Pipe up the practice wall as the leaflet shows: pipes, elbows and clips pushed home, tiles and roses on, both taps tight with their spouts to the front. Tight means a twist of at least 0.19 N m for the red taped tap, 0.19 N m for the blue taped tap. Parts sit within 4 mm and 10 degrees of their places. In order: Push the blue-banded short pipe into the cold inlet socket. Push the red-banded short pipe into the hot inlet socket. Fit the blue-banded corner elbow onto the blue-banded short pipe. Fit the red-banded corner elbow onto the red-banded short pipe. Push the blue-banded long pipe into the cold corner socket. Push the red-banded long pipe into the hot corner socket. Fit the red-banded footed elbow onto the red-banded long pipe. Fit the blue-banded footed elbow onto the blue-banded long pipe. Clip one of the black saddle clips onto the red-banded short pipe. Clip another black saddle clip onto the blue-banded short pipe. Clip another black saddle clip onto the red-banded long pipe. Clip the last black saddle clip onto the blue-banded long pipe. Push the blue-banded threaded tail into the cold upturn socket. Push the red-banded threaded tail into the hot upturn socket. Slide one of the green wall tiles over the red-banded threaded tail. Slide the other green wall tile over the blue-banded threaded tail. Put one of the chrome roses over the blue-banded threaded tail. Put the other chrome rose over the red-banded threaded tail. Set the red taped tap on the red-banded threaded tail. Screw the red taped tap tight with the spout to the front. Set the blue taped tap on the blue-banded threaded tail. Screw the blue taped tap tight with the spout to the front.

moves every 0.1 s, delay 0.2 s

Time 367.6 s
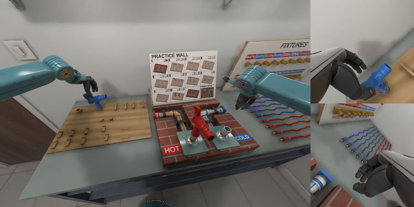C543 R612596346500600500596500528011t516534624i524560625m507560625e621548273 L411590368500600499515500401049t515485624i524422625m506421625e383538278 E500543

hold
L501511500501499501500
L501521500
L501524500500499501500
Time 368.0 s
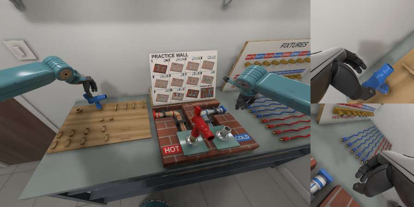C543 R612596346500600500596500528011t516534624i524560625m507560625e621548273 L410591369500600500516501401049t515485624i524422625m506421625e383538278 E500543

L500520500e501504501
L500513500
hold
hold
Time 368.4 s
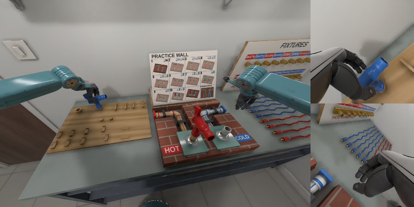C543 R612596346500600500596500528011t516534624i524560625m507560625e621547273 L410600368498600501518501402049t515485624i524422625m506421625e384541278 E500543

Lt500497500i500503500m500503500
Lt500495500i500505500m500505500
Lt500495500i500505500
Lt500495500i500505500m500505500
Lt500496500i500505500m500505500
